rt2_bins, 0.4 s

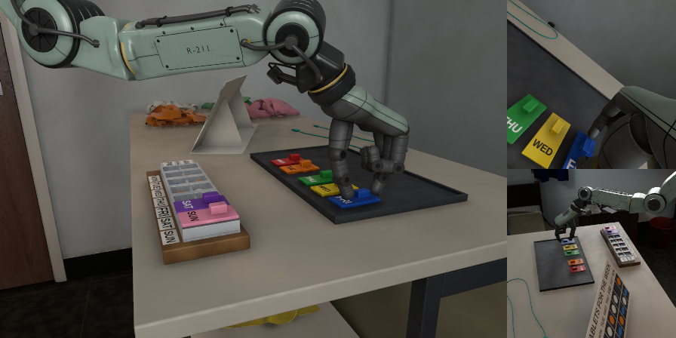R 728 -249 33, 0 -1 -100, 99 11 0, 19, tips 19 30 148, 20 83 150, 8 53 84, -13 48 77. Base. Camera 448 -745 230, 20 94 -29, 98 -22 -3

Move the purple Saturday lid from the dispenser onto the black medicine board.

0 123 128 140 128 128 128 213 128 128 128 128 128 128 128 128 130 128 128 128 128 128 128
